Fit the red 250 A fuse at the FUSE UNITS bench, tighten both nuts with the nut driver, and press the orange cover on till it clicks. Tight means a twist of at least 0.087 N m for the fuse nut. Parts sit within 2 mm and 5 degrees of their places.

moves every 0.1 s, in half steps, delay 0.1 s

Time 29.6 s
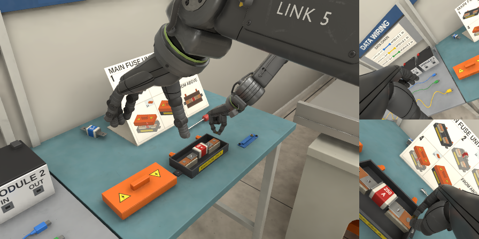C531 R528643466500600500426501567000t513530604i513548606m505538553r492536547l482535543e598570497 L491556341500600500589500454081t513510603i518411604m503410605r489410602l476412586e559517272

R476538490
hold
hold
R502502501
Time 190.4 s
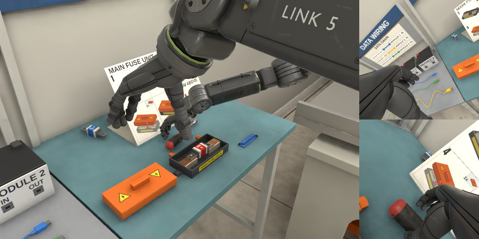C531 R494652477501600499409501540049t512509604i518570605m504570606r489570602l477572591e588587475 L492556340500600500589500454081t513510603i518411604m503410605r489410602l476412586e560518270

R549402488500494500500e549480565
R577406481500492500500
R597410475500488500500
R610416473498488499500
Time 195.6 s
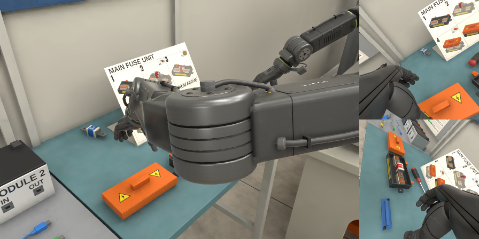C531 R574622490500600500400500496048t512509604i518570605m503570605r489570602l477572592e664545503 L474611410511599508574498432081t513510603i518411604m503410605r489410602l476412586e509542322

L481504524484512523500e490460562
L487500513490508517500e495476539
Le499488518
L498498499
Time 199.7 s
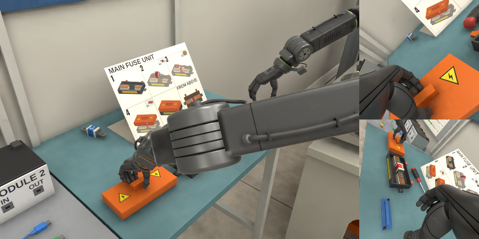C531 R574622490500600500400500496048t512509604i518570605m503570605r489570602l477572592e664545503 L471650413500600500570500428034t513484604i518438605m503437605r490437602l477435592e510561340

Li500505500m500505500r500505500l500504500
Lt500496500i500505500m500505500r500505500l500505500
Lt500496500i500505500m500505500r500505500l500505500
Lt500496500i500505500m500505500r500505500l500505500
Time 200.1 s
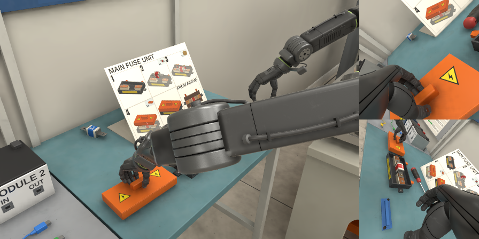C531 R574622490500600500400500496048t512509604i518570605m503570605r489570602l477572592e664545503 L471650413500600500570500428022t513479604i518445605m504444605r490444602l477442592e510561340

Lt500496500i500505500m500505500r500505500l500505500
Lt500496500i500505500m500505500r500505500l500506500
Lt500499500i500501500m500501500r500506500l500506500
Lt500493498i500503499m500500499r500501499l500505500
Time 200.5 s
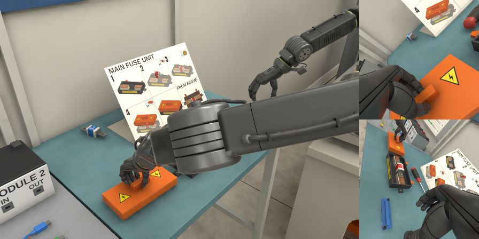C531 R574622490500600500400500496048t512509604i518570605m503570605r489570602l477572592e664545503 L471649413500600500570500428015t513477605i518449606m503449606r489449603l476448592e510561340

Lt501487496i500505498m500501499r500502499
Lt501483494i500507497m500503498r500503499
Lt501485495r500502499
Li499509497m500505498r501503499l500501500
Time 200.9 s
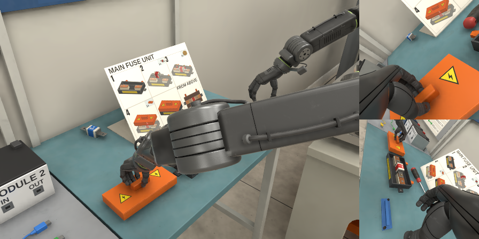C531 R574622490500600500400500496048t512509604i518570605m503570605r489570602l477572592e664545503 L471650413500600500570500428013t513475604i518449605m503449605r489450603l476452592e510562340

hold
hold
L501476498r500502499
L504452500e491462495
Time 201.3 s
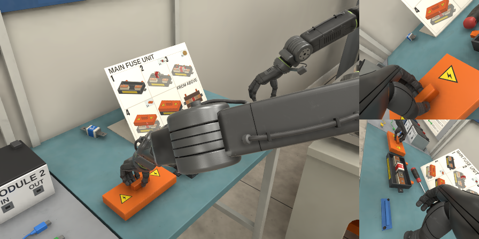C531 R574622490500600500400500496048t512509604i518570605m503570605r489570602l477572592e664545503 L471649413500600500570500428013t514475604i517449605m503449605r490450602l476453592e510561339

L516424512
L536410526502500501500
L562418549501498503500
L581434568502498504500
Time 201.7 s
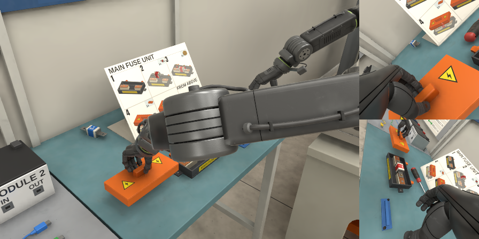C531 R574622490500600500400500496048t512509604i518570605m503570605r489570602l477572592e664544503 L476635418499600501570501429013t514475604i517449605m503449605r489450602l476453592e508553337

L592448579501498505500e499490544
L596458584503498507500t499486496m500504499e502498555
L598470585503498507500e506504571
L600482586504498505500e512516577
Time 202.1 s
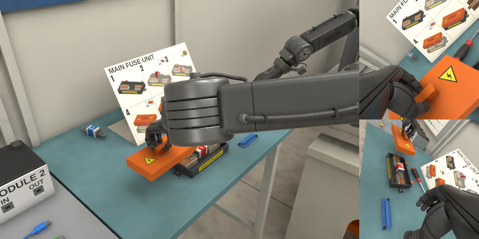C531 R574622490500600500400500496048t512509604i518570605m503570605r489570602l477572592e664545503 L492628432495600502571505430013t513475604i517449605m503449605r489450602l476453592e508552346

L602498586504496505500e519524589
L602508586504496505500e526530595
L599518583503498507500
L592524577503498507500
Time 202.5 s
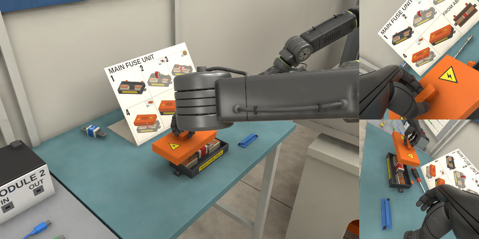C531 R574622490500600500400500496048t512509604i518570605m503570605r489570602l477572592e664545503 L509629448492600503572508431013t513475604i517449605m503449605r489450602l476453592e512557362

L564534553
L537542527
L515532507
L505516499
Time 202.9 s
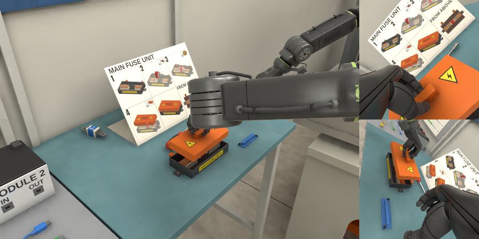C531 R575622490500600500400500496048t512509604i518570605m503570605r489570602l477572592e664545503 L518636455490599504573510432013t513475604i517449605m503449605r489450602l476453592e517564370

hold
hold
hold
L499506497502504501500
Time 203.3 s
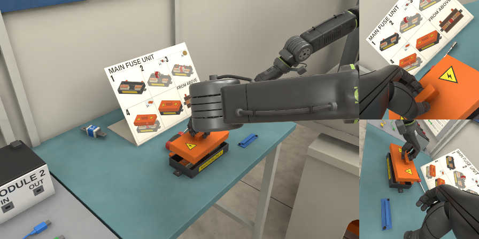C531 R574622490500600500400500496048t512509604i518570605m503570605r489570602l477572592e664545503 L518636455490599504573510432013t513475604i517449605m503449605r489450602l476453592e518565370

L498512496503510499500t498485495r500501500e499500497
L498518496503510499500
L498518496503508499500
L499516497
